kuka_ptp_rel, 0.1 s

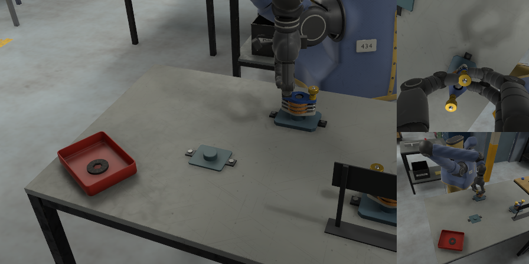R joints 9 133 14 132 -72 46 -22, 447 -440 93, 0 1 -100, -96 27 0, 13, tips 0 -18 157, 15 17 159, -15 18 159. Torso joints 371. Base. Camera 1474 -818 773, -80 10 -59, 19 98 -8

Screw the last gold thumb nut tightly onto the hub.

PTP_REL {A1 -0.16, A2 -0.12, A3 0.27, A4 -0.04, A5 -0.44, A6 -0.03, A7 9.81}
GRIP(0.0)
